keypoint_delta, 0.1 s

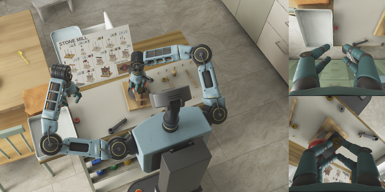R -26 1457 1022, 0 100 0, -53 0 -85, 19, tips 18 -18 130, 19 18 130, -19 5 126, -19 -5 126. L -347 1349 869, 1 100 0, 93 -1 37, 31, tips 19 23 131, 19 -24 131, -19 -24 131, -19 24 131. Base. Camera 1649, 0 83 55, 100 -1 0

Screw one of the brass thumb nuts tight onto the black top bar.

R500500501495500486507500513t501520491i499470485m500484491r500516491 L500500500504500502495500498t500500500i500500500m500500500r500500500 B500500500
